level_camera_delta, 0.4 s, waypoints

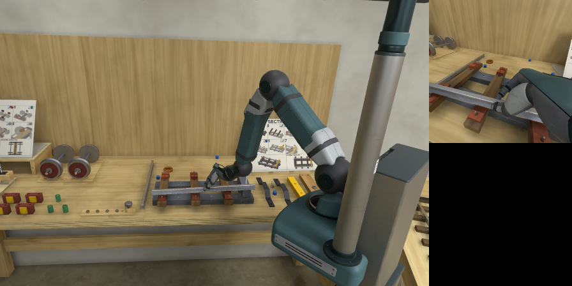R -13 683 1193, -60 80 -2, -6 -2 100, 1, tips 14 35 124, 16 57 126, 6 45 63. Base. Camera 781, 1 37 93, 100 -4 0

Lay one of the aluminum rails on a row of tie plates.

R500507497503500502499t502510497i502489497 B500500500
